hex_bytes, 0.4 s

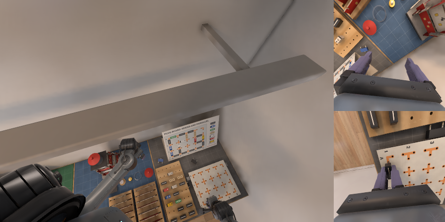R 272 962 -135, 0 100 0, -31 0 95, 15. L -194 832 152, 0 100 0, -84 0 54, 94. Base. Camera 1020, 0 87 49, 100 0 0

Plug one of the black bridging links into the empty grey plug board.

7FA7FE828800800800FFF800800800800800800000800800800
